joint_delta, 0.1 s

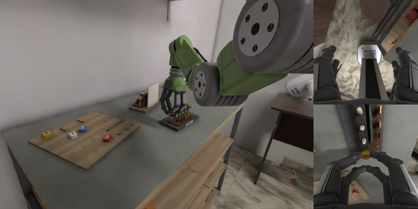R joints 71 -20 61 67 129 144 -89, 219 -537 74, 7 9 -99, -80 60 0, 14, tips 16 -14 146, 18 15 146, -18 5 143, -18 -5 143. L joints -18 -22 84 56 105 165 -148, 452 79 190, 0 0 -100, 0 -100 0, 126, tips 18 74 147, 18 -74 147, -18 -74 147, -18 74 147. Torso joints 805. Base. Camera 190 102 357, 13 -92 -37, -99 -16 6

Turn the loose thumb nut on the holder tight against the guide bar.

R501500484520521484610486t502525486i498465480m500477486r500523486 L500502493504502498502500 T502 B500500500
